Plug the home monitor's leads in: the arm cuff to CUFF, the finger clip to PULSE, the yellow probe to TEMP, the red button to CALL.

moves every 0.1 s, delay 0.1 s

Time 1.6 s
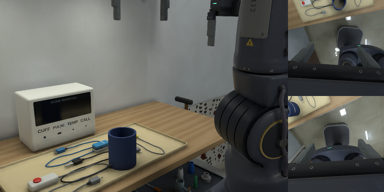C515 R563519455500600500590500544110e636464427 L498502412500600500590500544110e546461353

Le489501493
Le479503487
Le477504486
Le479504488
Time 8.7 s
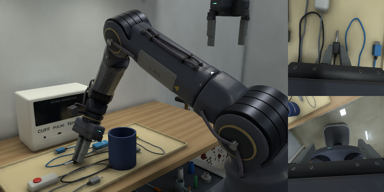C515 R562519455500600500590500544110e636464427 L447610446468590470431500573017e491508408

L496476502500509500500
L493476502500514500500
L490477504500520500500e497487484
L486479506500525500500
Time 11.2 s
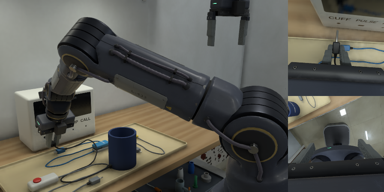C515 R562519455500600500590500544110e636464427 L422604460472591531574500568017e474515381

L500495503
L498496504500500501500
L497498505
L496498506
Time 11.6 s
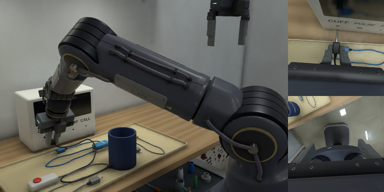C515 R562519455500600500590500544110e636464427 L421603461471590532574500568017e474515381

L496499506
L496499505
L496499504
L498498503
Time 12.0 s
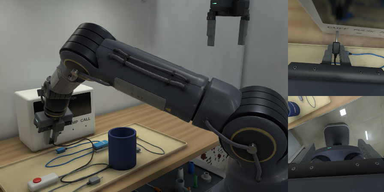C515 R562519455500600500590500544110e636464427 L419603464471590532574500568017e473517384

hold
hold
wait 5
L499498502
L497498505501500501500
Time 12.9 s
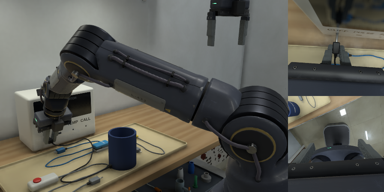C515 R562519455500600500590500544110e636464427 L418603464471590532574500568017e473518384

L496498506
L496498507
L495498507
L496498506
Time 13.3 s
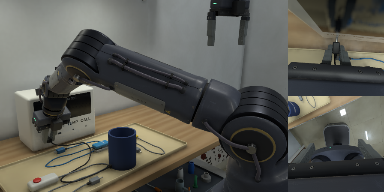C515 R562519454500600500590500544110e636464427 L417603466470590532573500568017e473520386

L495498507
L494498508
L493498509
L494498508502500502500
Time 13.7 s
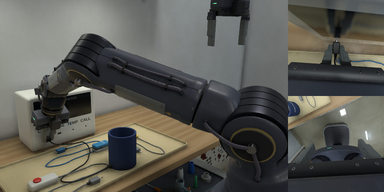C515 R562519454500600500590500544110e636465427 L415603468471590532573500568017e473523388

L496498506
hold
hold
L500497502501500501500
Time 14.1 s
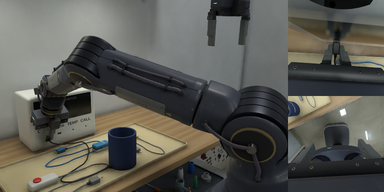C515 R563519454500600500590500544110e636465427 L415603469470590532573500568017e473524389

L502497499500500500500
L503497499
L503497499
hold
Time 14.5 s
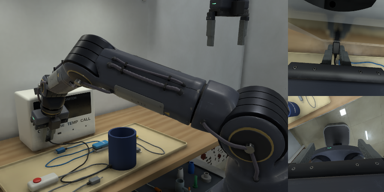C515 R562519455500600500590500544110e636465427 L415603469470590531573500568017e473523389

hold
L502497500500501500514
hold
L502497500501500500500
hold
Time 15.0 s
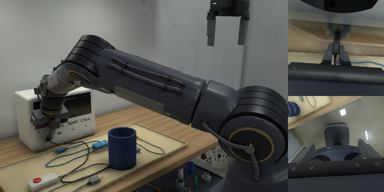C515 R562519455500600500590500544110e636464427 L415603469471590531574500568017e473523389

hold
hold
hold
hold
L502495499
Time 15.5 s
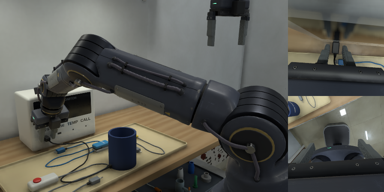C515 R562519455500600500590500544110e636464427 L415603469471590532574500568031e473523388

L503490498
L504483496
L506478494
L508477491500496500500
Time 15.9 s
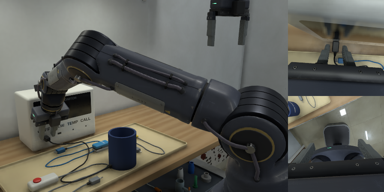C515 R562519455500600500590500544110e636464427 L415599468471590532574500568031e474520387

L510480488500491500476
L512487485501483499500e508477494
L513494483502477498500
L513499483503472498500
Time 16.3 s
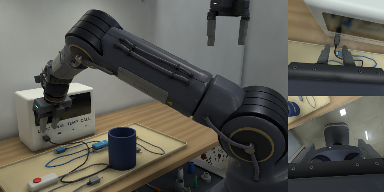C515 R562519455500600500590500544110e636464427 L419592463467590529564499577030e477510384

L513501486503470499500
L512502491503469499500
L509503495503468499500
L508503498503468499500
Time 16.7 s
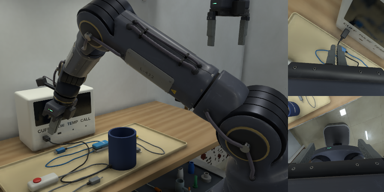C515 R563519455500600500590500544110e636464427 L424592457458590515520493598004e484502390

L508503500503468500500e509505522
L506502504503468501500
L505503507504468501500
L503503513503469501500
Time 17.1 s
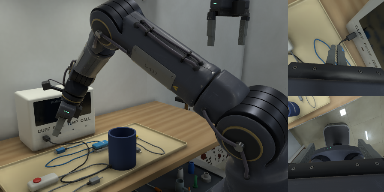C515 R562519455500600500590500544110e636464427 L427594458455589498474489596004e488505401

L501504516503470502500
L500507517502475502500
L499508513502481502500
L500508507501488501500
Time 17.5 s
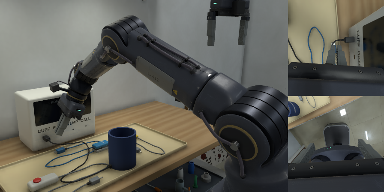C515 R562519455500600500590500544110e636464427 L427596464457589485441485579004e490514411

L501507503
L501504501500498501500
hold
hold
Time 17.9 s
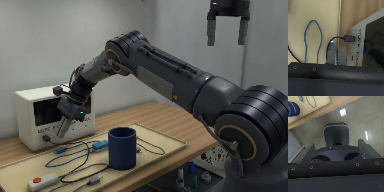C515 R562519455500600500590500544110e636464427 L426600467458589481433484572004e491521415

L502502500
L502506501501499500500
L503511502
L503514501501499500500
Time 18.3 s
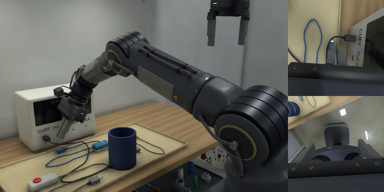C515 R563519455500600500590500544110e636464427 L427601467457588481432483571004e491522416

L503514498
L503510495500500500523
L504506494
L504503495
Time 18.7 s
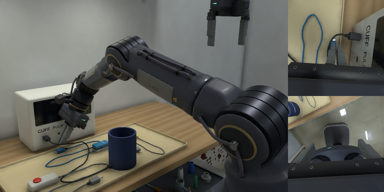C515 R562519455500600500590500544110e636464427 L427607467458589481432483571004e491524416

hold
L502499498
hold
L501499499
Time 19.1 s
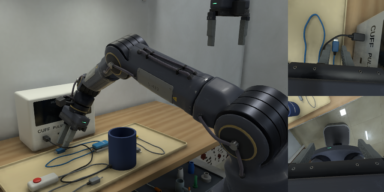C515 R562519455500600500590500544110e636464427 L428608466458589481432483571026e490523416

hold
hold
hold
L501502499500499500500
L501506499
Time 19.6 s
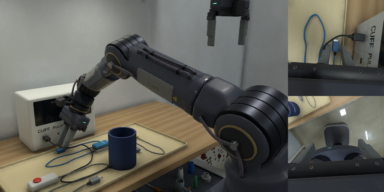C515 R562519455500600500590500544110e636464427 L428608465458589481432483571026e490523416

L501508499
L502507499
L502504499500499501500
hold
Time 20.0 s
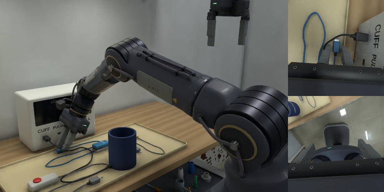C515 R562519455500600500590500544110e636464427 L428611465458589481431483570026e490525417

hold
L501499499500500500474
hold
hold
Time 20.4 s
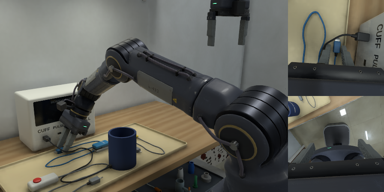C515 R562519455500600500590500544110e636464427 L428612465457588480431482570026e491525417

hold
L501499500
hold
hold
L503499502
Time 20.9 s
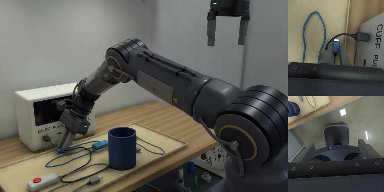C515 R563519455500600500590500544110e636464427 L428611465458588480430483570017e491525417

L506498504
L509495507
L510492508
L509486507
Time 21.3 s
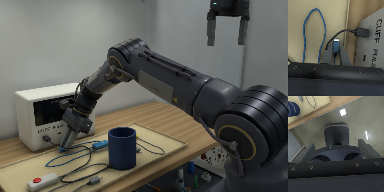C515 R562519455500600500590500544110e636464427 L431610468458588480431483570017e492525418

L507482505500501500500e501493498
L504480503500505500500
L501483501500510499500
L499486500500516499500
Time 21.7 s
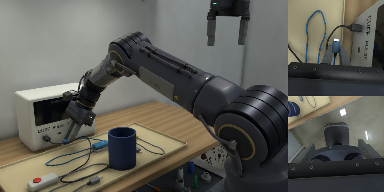C515 R563519455500600500590500544110e636464427 L433603470457589483436483575017e492519416

L499491499500521499500
L499494500500525500500
L499496500500526500500
L500496501499527499500
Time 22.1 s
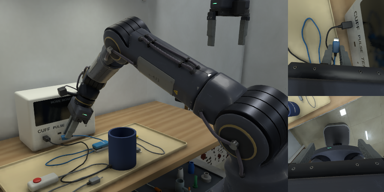C515 R563519455500600500590500544110e636464427 L432600470454589496460483590017e491513411

L500496500499527499500
L500497500500527500500
L500497500500527500500
L500496500499527500500e486500478
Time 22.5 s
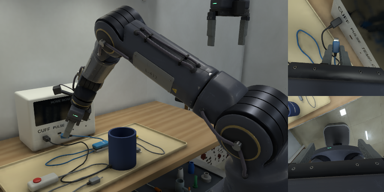C515 R562519455500600500590500544110e636464427 L431600470456589513499485599017e487508403

L501496500499527500500e485503477
L501496500499527500500e485505477
L502496500499527500500
L502496499499527500500
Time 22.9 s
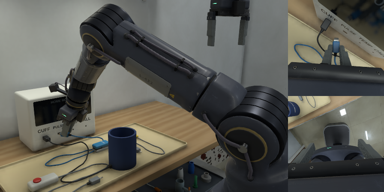C515 R562519455500600500590500544110e636465427 L431598471465589528537486592017e482508393

L501497500500527500500
L500499501500524500500
L500502501500520500500
L499505502499514501500
